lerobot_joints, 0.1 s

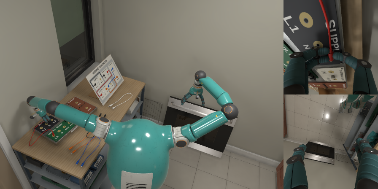R joints 7 127 26 108 -48 96 122, 319 -356 329, 0 0 -100, 0 100 0, 126, tips 0 -75 146, 12 74 147, -12 74 147. L joints 76 98 -119 47 -23 70 -11, 305 724 40, 13 -22 -97, 70 71 -6, 6, tips 0 13 128, 12 -11 128, -12 -10 130. Torso joints 478. Base. Camera -892 17 1386, 77 -1 -64, 5 -100 7
{"right_j1.pos": 6.8, "right_j2.pos": 126.8, "right_j3.pos": 25.7, "right_j4.pos": 108.5, "right_j5.pos": -48.4, "right_j6.pos": 95.6, "right_j7.pos": 122.2, "right_grip.pos": 100, "right_thumb_x.pos": 0.0, "right_thumb_y.pos": -74.9, "right_thumb_z.pos": 145.6, "right_index_x.pos": 11.5, "right_index_y.pos": 73.6, "right_index_z.pos": 146.7, "right_middle_x.pos": -11.5, "right_middle_y.pos": 73.6, "right_middle_z.pos": 146.7, "left_j1.pos": 75.6, "left_j2.pos": 97.9, "left_j3.pos": -118.8, "left_j4.pos": 47.0, "left_j5.pos": -23.2, "left_j6.pos": 70.0, "left_j7.pos": -10.8, "left_grip.pos": 5, "left_thumb_x.pos": 0.0, "left_thumb_y.pos": 13.0, "left_thumb_z.pos": 128.4, "left_index_x.pos": 11.5, "left_index_y.pos": -10.6, "left_index_z.pos": 128.3, "left_middle_x.pos": -11.5, "left_middle_y.pos": -10.0, "left_middle_z.pos": 130.1, "t1.pos": 478.2, "forward.pos": 0.0, "left.pos": 0.0, "turn_left.pos": 0.0}

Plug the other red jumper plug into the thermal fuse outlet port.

{"right_j1.pos": 6.8, "right_j2.pos": 127.0, "right_j3.pos": 25.8, "right_j4.pos": 108.5, "right_j5.pos": -48.3, "right_j6.pos": 95.6, "right_j7.pos": 122.2, "right_grip.pos": 100, "right_thumb_x.pos": 0.0, "right_thumb_y.pos": -74.9, "right_thumb_z.pos": 145.6, "right_index_x.pos": 11.5, "right_index_y.pos": 73.6, "right_index_z.pos": 146.8, "right_middle_x.pos": -11.5, "right_middle_y.pos": 73.6, "right_middle_z.pos": 146.8, "left_j1.pos": 75.0, "left_j2.pos": 97.5, "left_j3.pos": -118.7, "left_j4.pos": 46.6, "left_j5.pos": -22.5, "left_j6.pos": 70.1, "left_j7.pos": -11.3, "left_grip.pos": 0, "left_thumb_x.pos": 0.0, "left_thumb_y.pos": -4.0, "left_thumb_z.pos": 117.4, "left_index_x.pos": 11.5, "left_index_y.pos": 1.4, "left_index_z.pos": 122.3, "left_middle_x.pos": -11.5, "left_middle_y.pos": 5.0, "left_middle_z.pos": 121.1, "t1.pos": 478.0, "forward.pos": -0.2, "left.pos": 0.1, "turn_left.pos": 0.0}
